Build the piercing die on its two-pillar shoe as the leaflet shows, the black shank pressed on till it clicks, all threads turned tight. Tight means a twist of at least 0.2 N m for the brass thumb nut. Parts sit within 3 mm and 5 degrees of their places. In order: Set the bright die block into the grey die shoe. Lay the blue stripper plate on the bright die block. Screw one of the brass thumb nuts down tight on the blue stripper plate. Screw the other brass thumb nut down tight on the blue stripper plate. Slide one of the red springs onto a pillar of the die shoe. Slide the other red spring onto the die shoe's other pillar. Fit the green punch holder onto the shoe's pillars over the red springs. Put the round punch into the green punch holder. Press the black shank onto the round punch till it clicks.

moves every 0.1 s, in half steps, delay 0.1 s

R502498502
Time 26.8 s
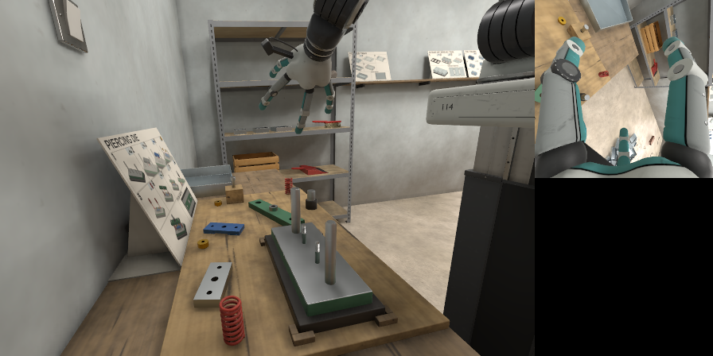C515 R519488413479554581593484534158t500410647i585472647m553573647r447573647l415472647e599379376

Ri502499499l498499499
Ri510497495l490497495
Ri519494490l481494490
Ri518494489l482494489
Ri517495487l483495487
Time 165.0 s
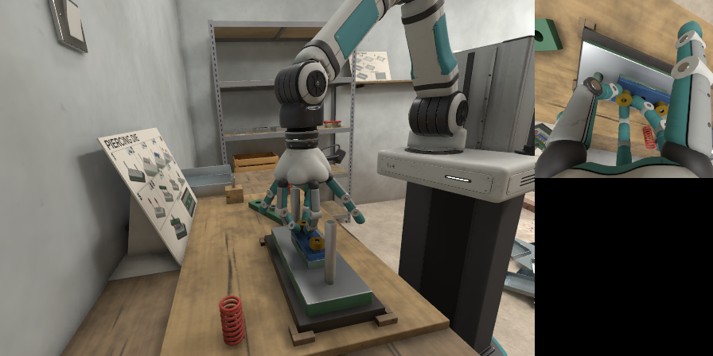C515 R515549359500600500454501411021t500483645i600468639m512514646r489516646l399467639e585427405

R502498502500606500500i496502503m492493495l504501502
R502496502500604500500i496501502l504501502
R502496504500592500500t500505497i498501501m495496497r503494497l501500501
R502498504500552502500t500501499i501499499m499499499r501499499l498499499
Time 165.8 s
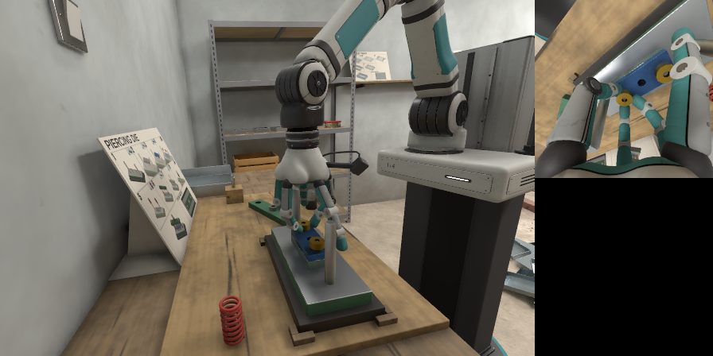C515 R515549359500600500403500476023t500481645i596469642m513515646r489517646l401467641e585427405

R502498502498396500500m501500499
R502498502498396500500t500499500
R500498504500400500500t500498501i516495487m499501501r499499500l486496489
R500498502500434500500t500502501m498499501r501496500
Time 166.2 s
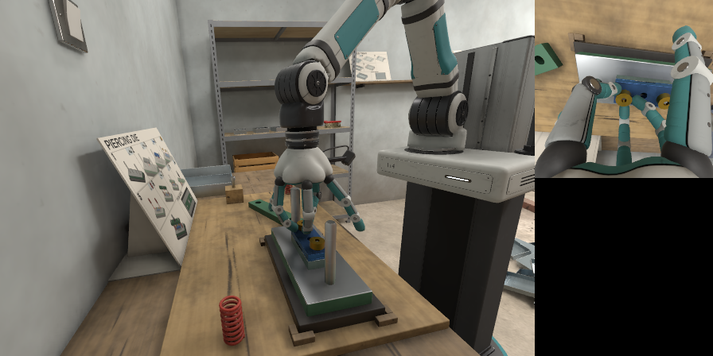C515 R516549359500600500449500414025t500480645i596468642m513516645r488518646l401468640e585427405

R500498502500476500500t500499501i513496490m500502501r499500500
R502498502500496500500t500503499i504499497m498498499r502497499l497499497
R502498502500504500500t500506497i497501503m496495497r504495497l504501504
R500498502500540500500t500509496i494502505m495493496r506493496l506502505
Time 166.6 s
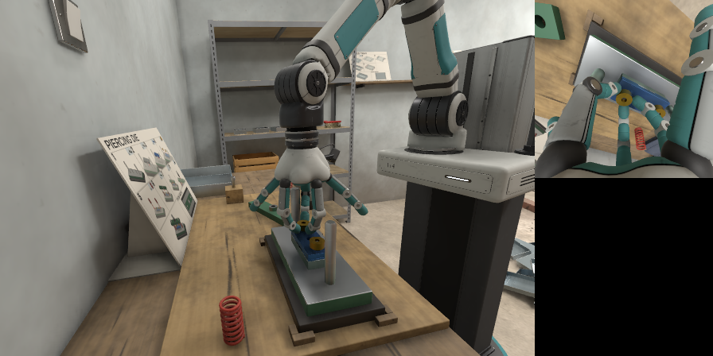C515 R515549359500600500476500403025t500480646i612463629m512517646r488516646l389464630e585427405

R500498504500582500500t500507497i494502505r504494497l506502505
R502498504500602500500t500507496i494502505r504494497l506502505
R502498502500604500500t500509495i494502505m494494496r504492496l506502505
R500498502500604500500t500510495i494502504m493492495r505491495l506502504
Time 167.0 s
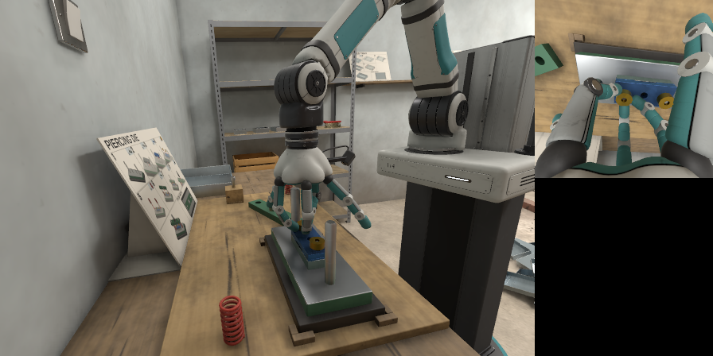C515 R515549359500600500432500427021t500482645i606466635m512515646r490516646l395466636e585427405

R500498502500604500500t500509495i494502504l505501503
R500498504500578500500t500504498i499500501m497496498r502496498l500500499
R502496504500536500500t500500499i504499497m501500500r500501500l496499497
R502496504500480500500t500499500m501501500l497499498
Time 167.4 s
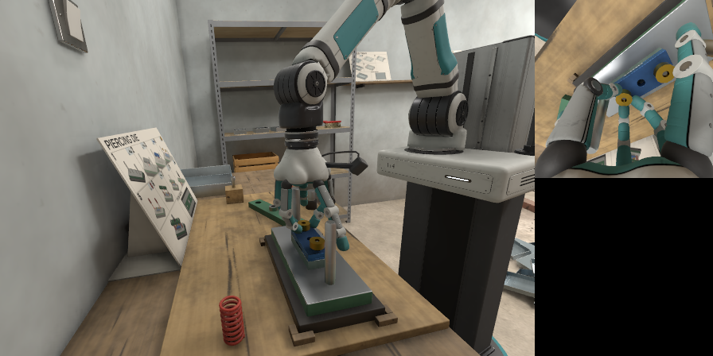C515 R515549359501600500401501489021t500482645i600468640m512515646r489515646l401468640e585427405

R502498502500430500500i503499498r499501500l497499498
R500498502500402500500t500499500m500501500r499501500l499500500
R500498502498396500500
R502498502498396500500t500499500
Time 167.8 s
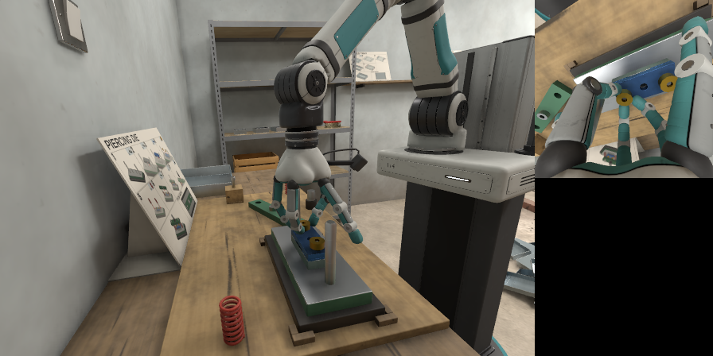C515 R515549359500600501413501450024t500481645i605466636m513517646r488517646l397467637e585427405

R502498502500396500500
R500498502500412500500t500500501i508497493m499498500r501498500l491497492
R500498502500452500500t500499501m499500500r500499500
Rt500504498i504499496m497496498r503496498l494498494
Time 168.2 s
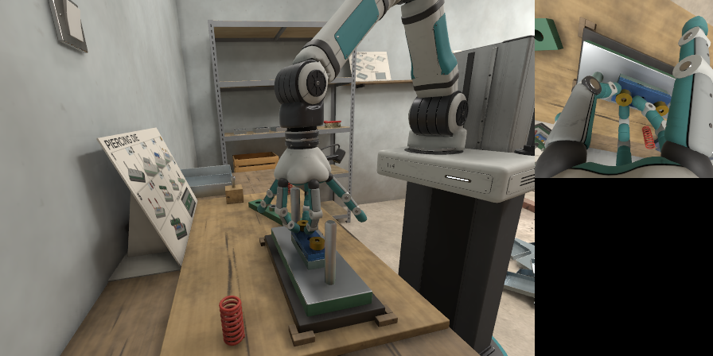C515 R515549359500600500470500405025t500480646i606465635m513517646r488517646l395466636e585427405

R502498502500498500500t500509495i498501502m495493496r505493496l500499500
R502498502500516500500t500511494i494502505m494492495r506491495l504501503
R502498504500558500500t500506497i494502505m496495497r505494496l505502504
R502498504500592500500t500505498i494502505m497496498r504495497l505502504
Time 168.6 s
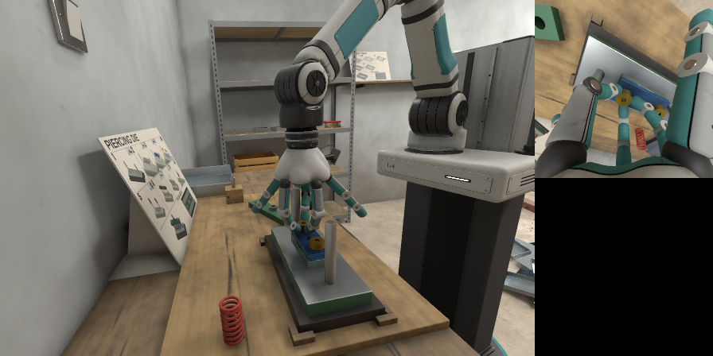C515 R515549359500600501471501404020t500482644i608465633m511515645r489515646l393465635e585427405

R502498504500604500500i494502505m496495497l506502504
R502498502500604500500t500507497i494502504m494494496r505493496
R502498502500604500500t500508495i497501502m493493495r505492495l504501503
R500498502500598502500t500506497m495495497r504494497l503501502
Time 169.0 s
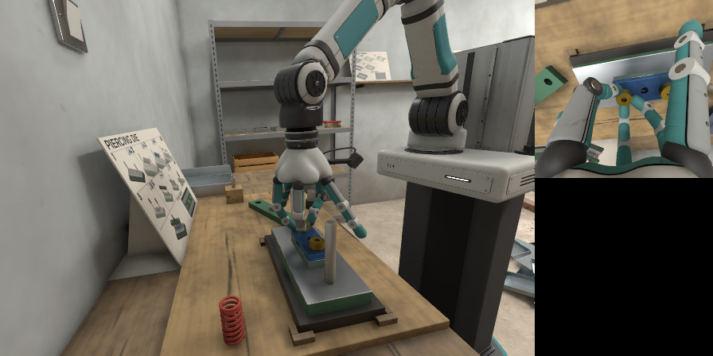C515 R515549359501600500415501448020t500483645i601467639m511514645r489516646l401468640e585427405

R500498504500562502500t500502499i502499499m498498499r501498499l501500500
R502496504500514500500t500499500i502499499m500501500r500501500l498500499
R500498502500460500500m500501500r499501500l497499498
R500498502500416500500t500499500m500501500
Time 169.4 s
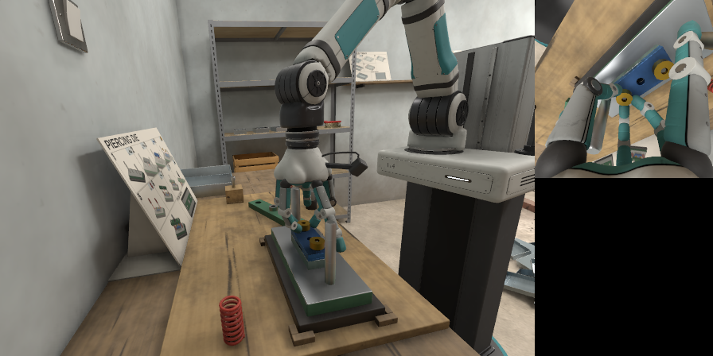C515 R516549359500600500400500490022t500482645i601467639m512515646r489516646l402468641e585427405

R502498502498398500500t500499500m501500500r500501500
R500498502498394500500
R500498504500394500500
R500498502500398500500t500497502i508498493m500501501r499500501l490497492
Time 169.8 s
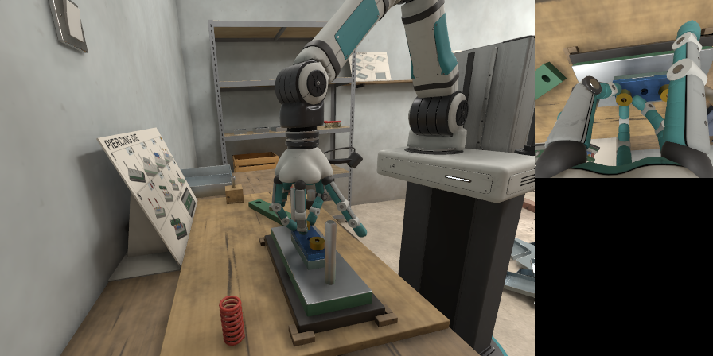C515 R515549359500600500430500429025t500480645i601467639m513516646r488517646l400468640e585427405

R502498502500428500500t500501502i512496490m498498501r501497501l487496489
R502498502500468500500t500499501m499500500r500499500
Rt500506497i506498494m496495497r503495497l497499497
Rt500510495i499501501m494492495r506492495l505501504
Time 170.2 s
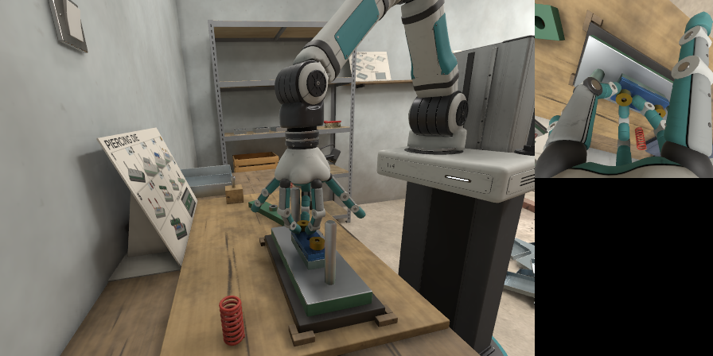C515 R515549359500600500476500403024t500480647i609464633m512516647r488516647l389464631e585427405

Rt500508496i494502505m495493496r505494496l506502505
Ri494502505r504494497l506502505
Ri495502504l506502505
Ri497501502m495493496l506502504
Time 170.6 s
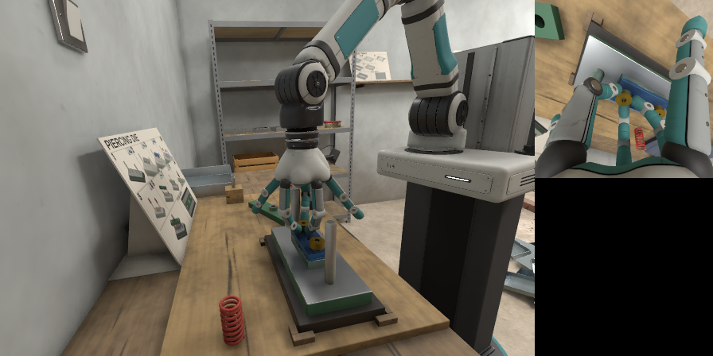C515 R515549359500600500476500403021t500482645i604466637m511515646r489515646l394466635e585427405

R500496504500502500500t500507496r505493496l506502504
R500496504500532500500i499500500m494493496l506502504
R500498502500574500500t500508496l507502504
R502498502500598500500t500509495m493491494r505492495l507502504
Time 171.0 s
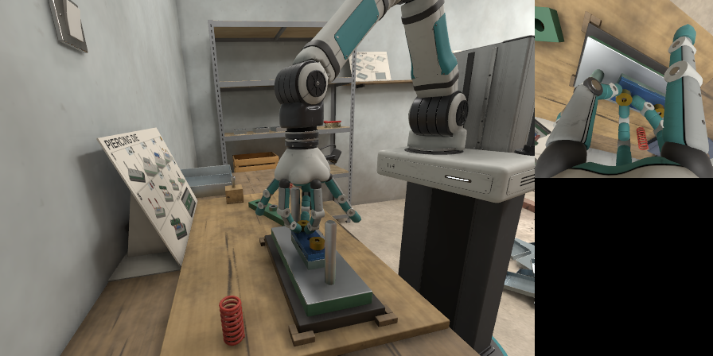C515 R515549359500600500467500406021t500482645i597468642m512515646r490515646l401468640e585427405

R502496504500604500500t500510495l507502504
R502496504500604500500i504499497r505492495l505502503
R502496504500604500500
R500496504500586500500t500505497i503499498m496495497r503495497l501500500
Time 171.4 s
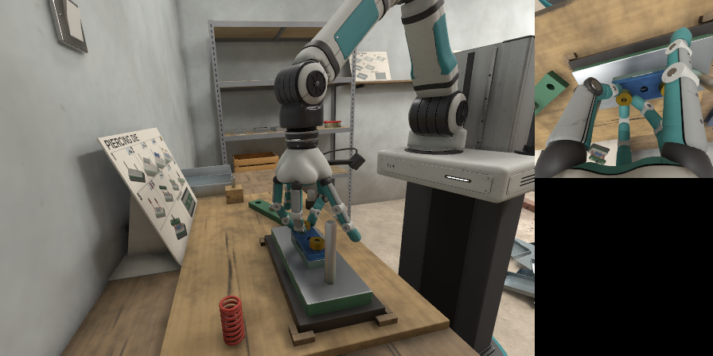C515 R515549359500600500411500455021t500482645i595469643m511515646r490515646l409470644e585427405

R500496504500544500500t500501500i501500500m500499500r500499500l498499499
R502496502500492500500t500499500m500501500r499500500
R502498502500440500500r499501500
R502498502500406500500t500499499m500501499
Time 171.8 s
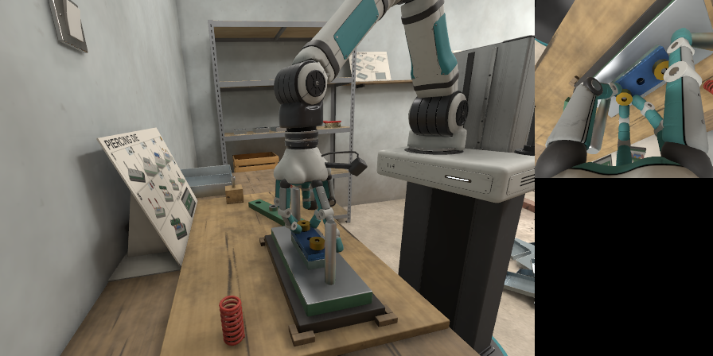C515 R515549359500600500401500487023t500481646i595469643m513516647r489516646l409470644e585427405

R500498502500396500500i499500500r500501500
R500498502500396500500t500498500i503499498m501501500r499502500l496499498
R502498502498396500500i502499499
R502498502498406500500t500499501i518494486m500499500r501499500l480494485
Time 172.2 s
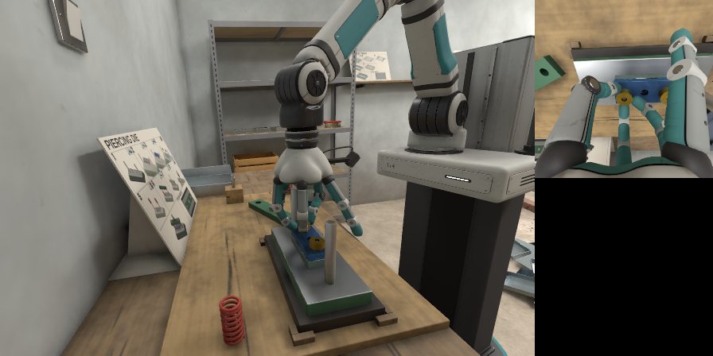C515 R515549359500600501436500423025t500480645i595469643m512517646r488517646l407470644e585427405

R500498504500444500500t500502501m498497500r502497500
R500498502500480500500
Rt500501499m499500499r501499499l495498496
R502498504500510500500t500504497i499500500m497497497r503496497l501500501
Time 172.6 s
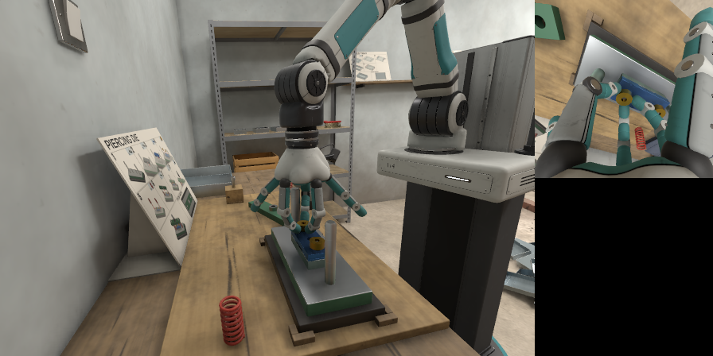C515 R515549359500600500476500403023t500480646i611464631m512516646r488516647l389464631e585427405

R502498504500550500500t500506496i495502505m496495497r504494496l505501504
R500498502500586500500t500504498i492503507m497496498r503495497l506502505
R500498502500602500500t500505498i493502505m496496498r504494497l506502505
R502498504500606500500t500506497i494502504m495495496r504493496l506502505
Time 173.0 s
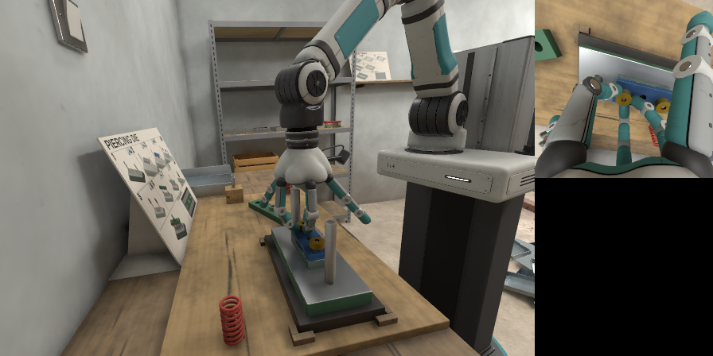C515 R515549359500600500445500417021t500482644i607465635m511514645r489516646l392465633e585427405

R502498504500606500500t500508496i494502504m494494496r505492496l506502504
R500498504500602500500t500507496i495502503m494495496r504492496l505502503
R500498504500568500500t500503499i499500501m498498499r502497499l499500500
Rt500499500i503499498m500501500r500501500l496499497
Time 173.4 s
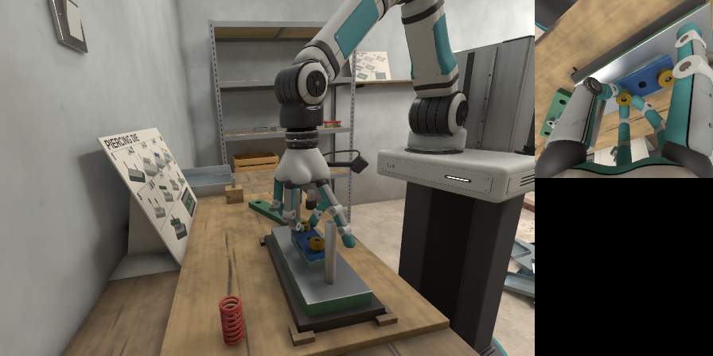C515 R515549359500600500402500480020t500483644i599468640m512514645r490515646l399467638e585427405

R502498502500470500500m500501500r499501500
R502498502500422500500t500499500m500501500
R500498502500400500500t500499500r499501500l499499499
R500498502500396500500
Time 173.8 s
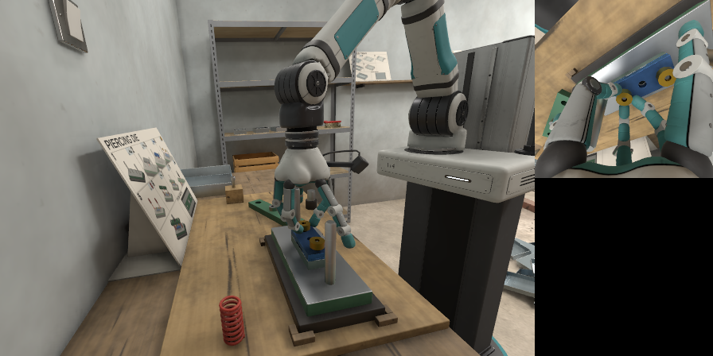C515 R515549359500600500406500465024t500481645i602467638m512516646r488517646l396466636e585427405

R502498502500396500500
R502498502500396500500
R500498502498418500500t500500502i511496491m498499501r501498501l492498494
R500498502498460500500t500501502r501497501
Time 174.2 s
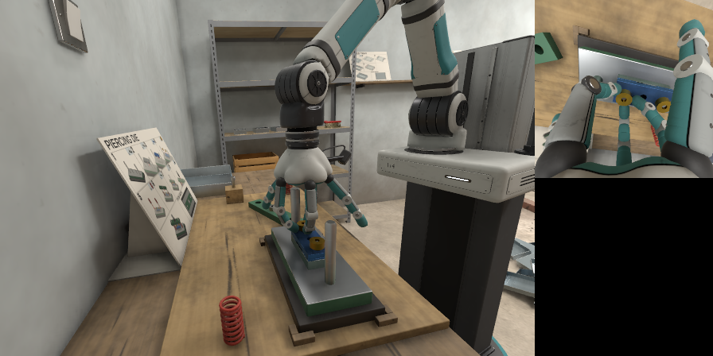C515 R516549359500600501459501409025t500480645i602467638m513516646r488518646l395465635e585427405

R500498504500490500500t500499500i508497493m499500499r500499499
Rt500504497i500500499m497496497r502496497l502501502
R502498502500524500500t500506496i495502505m496495496r503495496l506502505
R502498502500566500500i494502505
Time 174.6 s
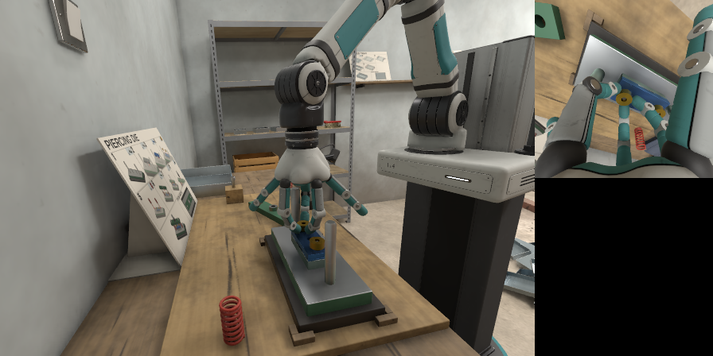C515 R515549359500600500476500403023t500480645i611464630m512516646r489516646l388464630e585427405

R502496504500596500500t500507497i494502505m495494497r504494497l506502505
R500496504500604500500t500508496i494502505m495493496r505493496l506502505
R500496502500604500500t500509495i494502505m494492495r505491495l506502505
R502496502500606500500i494502504m493492495l506502504
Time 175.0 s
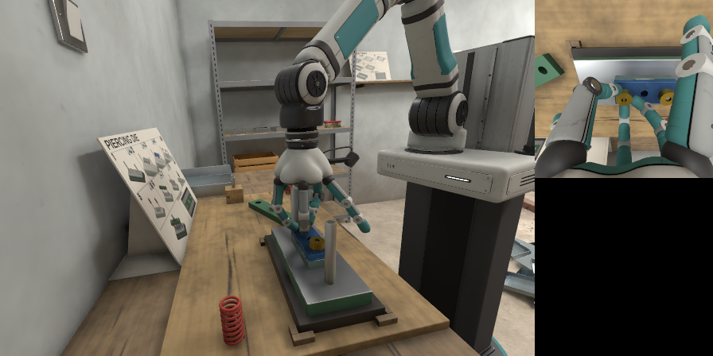C515 R515549359500600500424500435021t500482645i605466636m512515646r490516646l396466636e585427405

R502496502500592500500t500506497i497501502m495495497r503494497l503501502
R500496504500552500500t500501499i502499498m499499499r501499499l498499498
R500496504500504500500t500499500i505498497m501500500r500501500l496499497
R502496502500450500500m501501500r499501500
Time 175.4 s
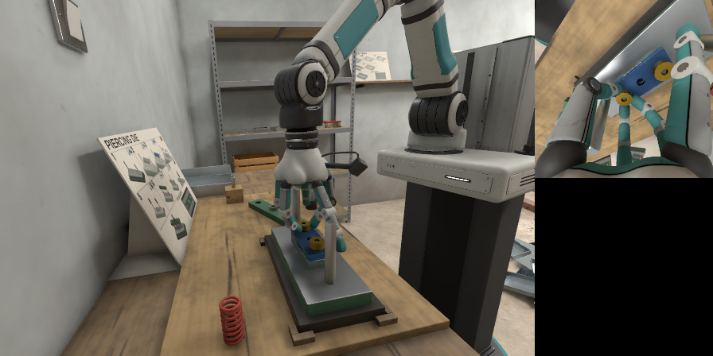C515 R515549359501600500400501491022t500481645i600467639m512515646r490516646l400468640e585427405

R502498502498410500500t500499500r499501500
R502498502498396500500
R500498502500396500500t500500499
R500498502500396500500t500501500
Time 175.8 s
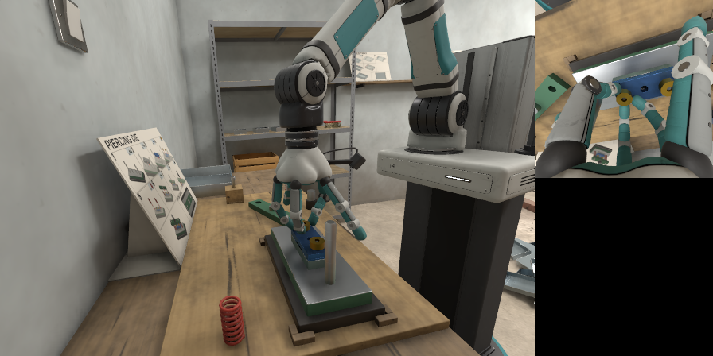C515 R516549359500600500420500441025t500480645i604466637m513516646r489518646l397467637e585427405

R500500502500400500500t500498502i509498492m500501501r499499501l490496492
R502498504500434500500t500501502m498498501r501497501
R502498502t500499501i507498494m500501500r499500500
R502498502500496500500t500505498i501499499m497496498r503496498l499500499
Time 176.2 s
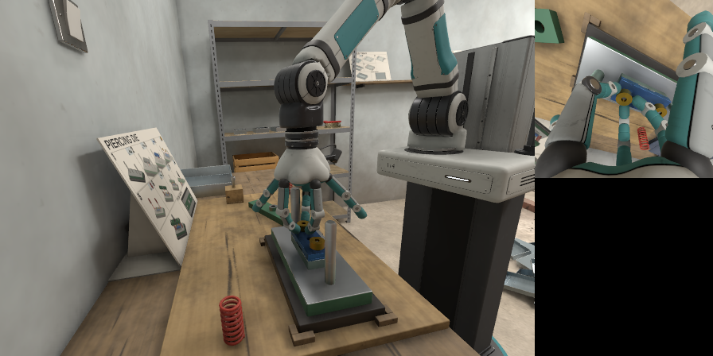C515 R515549359500600501474501403025t500479646i610465632m513517647r488517647l389464631e585427405

Rt500509495i495501505m494493495r505493495l503501502
Rt500512494m493490495r507490495l506502505
Rt500506497i494502505m496495497r505494497l506502505
Ri494502505l504501503
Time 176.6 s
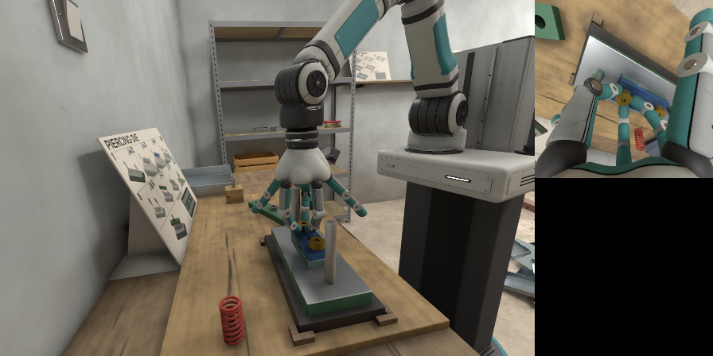C515 R516549359500600501476501403020t500483645i609464633m511514645r489515646l394466635e585427405

Ri494502505l502501502
R500498504500504500500i494502505r505494496l501501501
R500498504500540500500
R500498502500582500500
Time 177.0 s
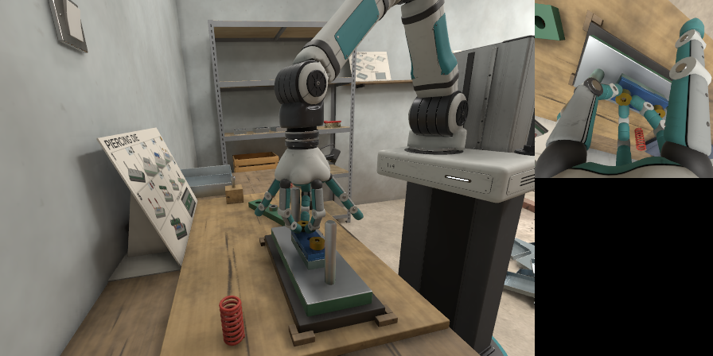C515 R516549359500600501475501403020t500483645i602467638m511514646r489515646l399468640e585427405

R500498502500600500500t500507496m494494496r504493496l501500501
R502498504500604502500t500509495m493493495r505492495
R502498504500606502500t500510495m492493495r505491495
R502496504500604500500t500509495
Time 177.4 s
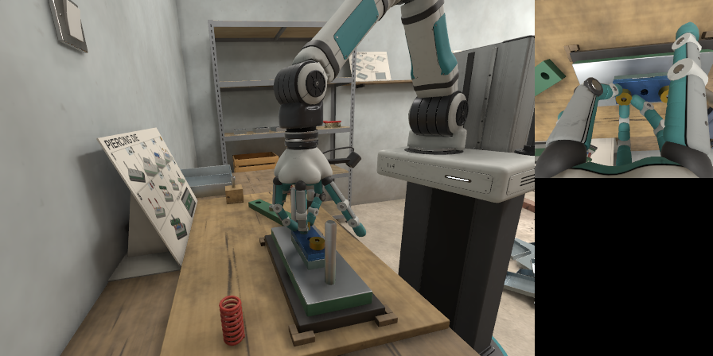C515 R515549359500600500419500441020t500483645i600467640m512514646r490515646l400468640e585427405

R500496504500578500500t500504498m496497498r502496498
R500498502500536500500t500499500m500499500r500500499
R502496502500480500500m500501500r500501500
R502498504498430500500t500499500m500501500r499501500
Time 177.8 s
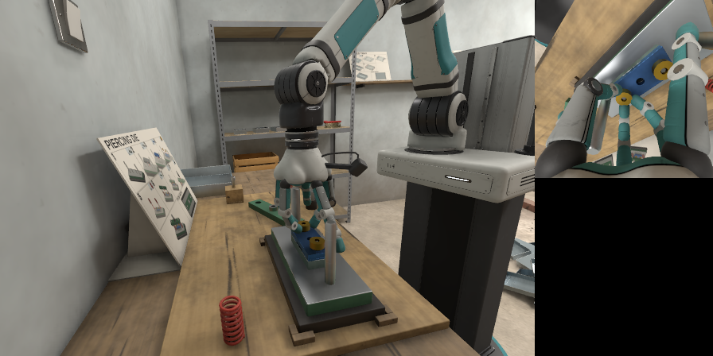C515 R515549359500600500400500493021t500482645i600467640m512514646r490516646l400468640e585427405

R500498504498402500500m501501500
R500498502500396500500t500499500r500501500
R502498500500396500500m501500499
R502498502500394500500
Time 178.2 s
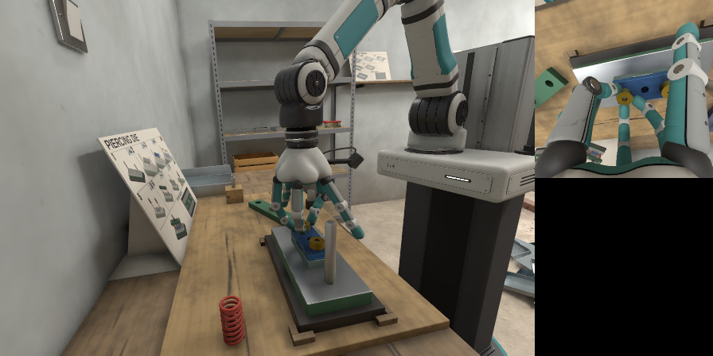C515 R515549359500600500424500435025t500481645i600467640m513517647r489517646l400468640e585427405

R500498504500412500500t500500501i513496489m498499500r500498500l487496489
R500498502500452500500t500499501m499501501r500499500
Rt500503498i508497493m497497498r502496498l492497493
Rt500509495i498501502m495493496r505493496l503501502
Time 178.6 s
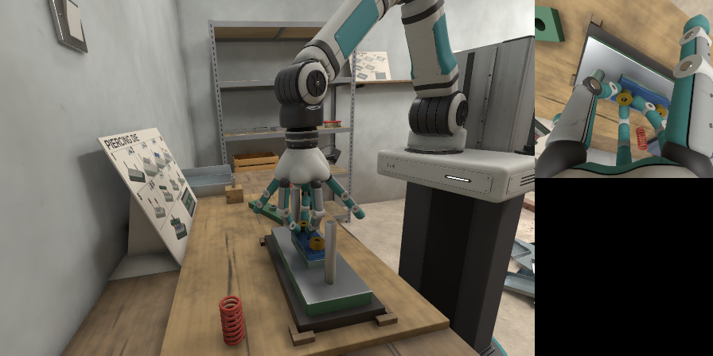C515 R515549359500600500475500403025t500480646i608465633m512517646r488517646l392465633e585427405

R502498502500516500500t500512494i494502505m493491495r506491495l506502505
R502498504500556500500i494502505l506502505
R500498504500592500500i494502505m495493496l506502505
R500498502500604500500t500509495i494502504l506502504
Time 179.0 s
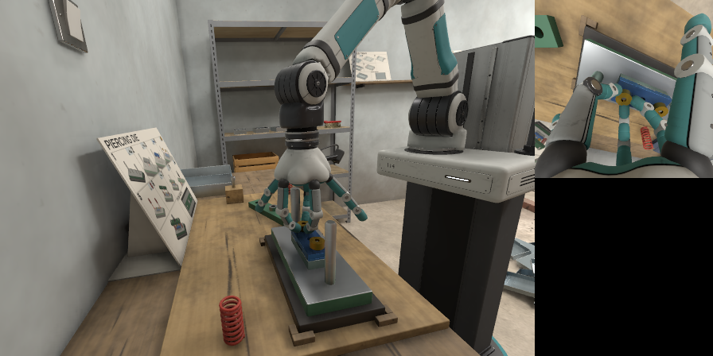C515 R516549359500600501458501409021t500482645i605466636m511515645r490516645l395466636e585427405

R500498502500606500500i494502504r505491495l506502504
R502496502500606500500m494493495l507502504
R502496504500598502500t500507497i497501502m495495497r503493497l504501503
R502498504500560502500t500503499i501500500m498498499r501498499l499500500
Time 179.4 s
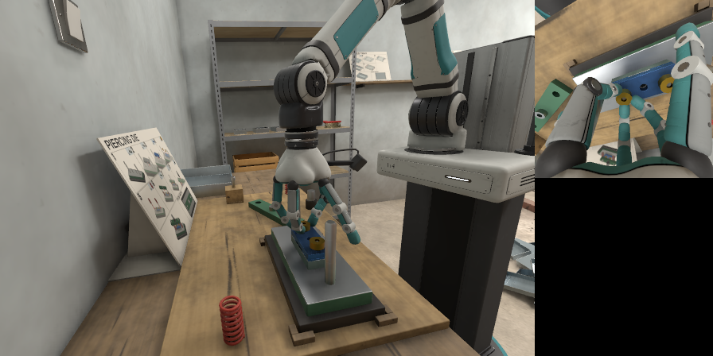C515 R515549359501600500406501466021t500482645i599468640m511515645r490516645l402468641e585427405

R500498502500514500500t500499500i502499499m500501500r499500500l496499498
R500498502500460498500r499500500
R500498502500416500500i501500499m500501500r499500500
R502498504498398500500t500500499i500500499m501500500r500501500
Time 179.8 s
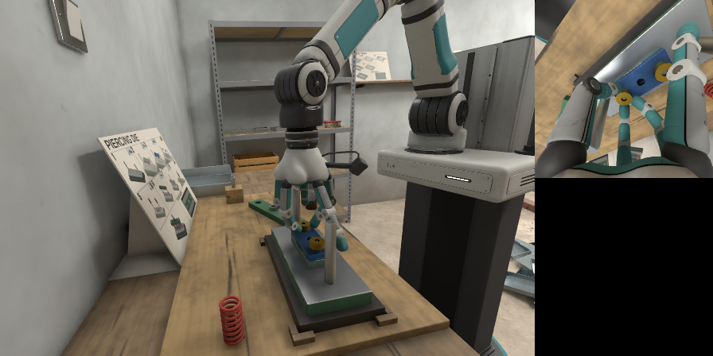C515 R515549359501600500402501479024t500480646i600467640m512516646r489516646l400468640e585427405

R502498504498394500500
R500498502500396500500i501500499l500500499
R502498502500398500500t500497502i509497494m500500501r499501501l490496492
R502498502500426500500t500501502i517494486m500501501l487495489
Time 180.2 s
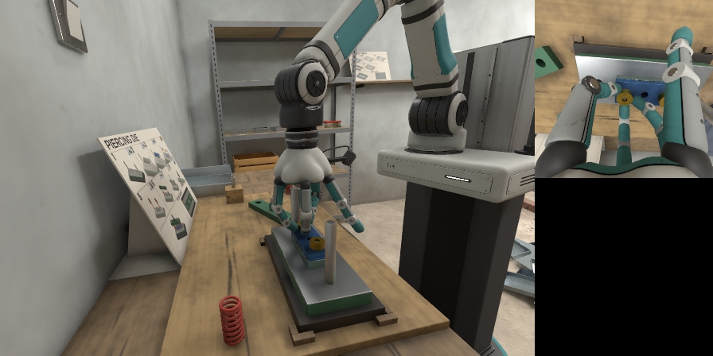C515 R515549359500600500445500416025t500480645i596469643m513517646r489517646l400468640e585427405

R500498502500468500500m500501500r499500500
Rt500502499i511497491m497497499r502496499l496499496
Rt500501500i507498494m499499500r500499500
Rt500501500m498498500r501497500l497499497
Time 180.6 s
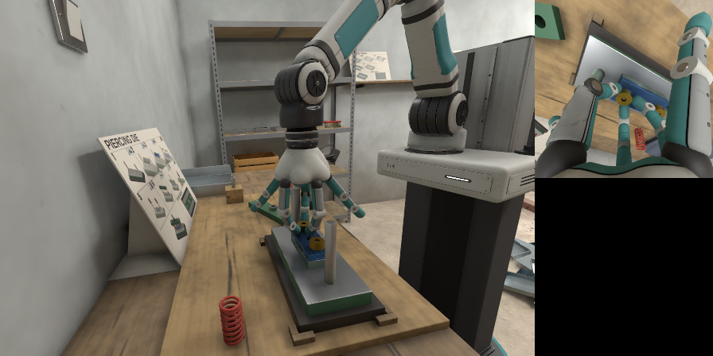C515 R515549359500600500476501403025t500481646i608465633m512517647r488517646l390464632e585427405

Rt500505498i502499498m498497498r502497498l497499497
Rt500509495i497501502m496494496r505494496l500501500
Rt500512493i493502506m494491494r506492494l504501503
Rr506492495l505502504
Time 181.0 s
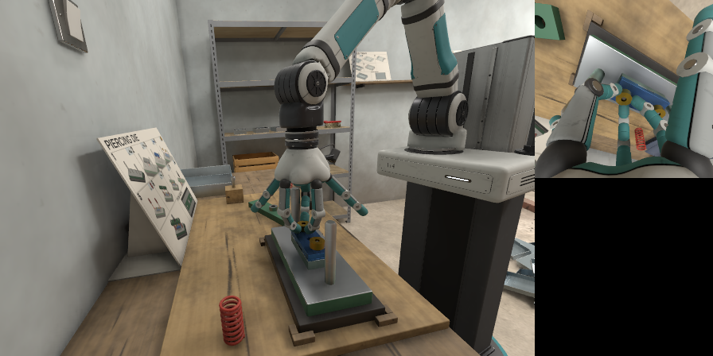C515 R515549359500600501476501403021t500482646i611464631m511515646r489515646l391465633e585427405

Rt500519488i494502505m490486490r510486490l503501502
Rt500525483i494502505m486481486r514482486l501500501
Ri494502505r514481486l500499500
Ri495502504m486481486l499500499
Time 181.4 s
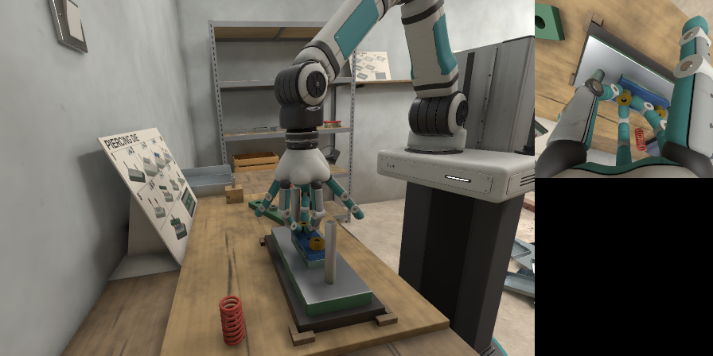C515 R515550359500600501475501403018t500484645i604466637m510514645r489515645l400468640e585427405

R500496502500526500500i498501501
R502496502500562500500m486482485l500501500
R502496502500580500500l504501502
R502496502500578500500
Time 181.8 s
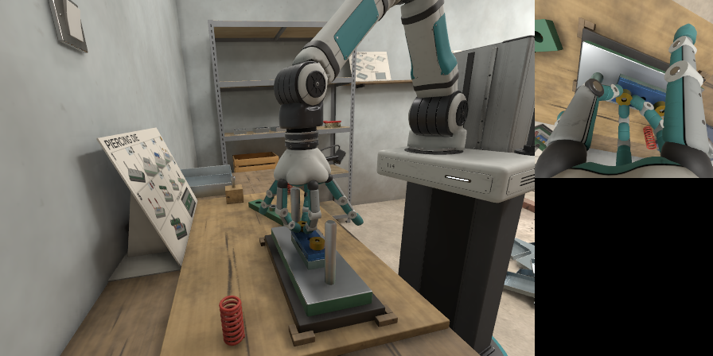C515 R515549359500600501455501411018t500484645i597468642m511514645r490514645l400468640e585427405

R500496502500570500500i503499498l505501503
R500496502500560502500m484483485l505501503
R502496502500552502500
R502496502500548500500
